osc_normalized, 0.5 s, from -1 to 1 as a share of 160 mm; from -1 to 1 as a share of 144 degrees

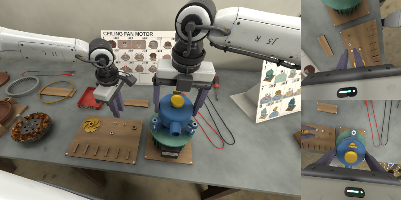R 426 13 219, 0 0 -100, 15 -99 0, 108. L 437 234 118, 1 0 -100, -100 2 -1, 23. Base. Head 15 48. Camera 147 20 561, 65 17 -74, 26 -97 0

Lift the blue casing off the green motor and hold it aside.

[0.018, -0.184, 0.249, 0.000, 0.000, 0.000, -0.52, -0.084, -0.053, 0.415, 0.001, 0.001, -0.222, 0.64, 0.000, 0.000, 0.000, 0.000, 0.000]
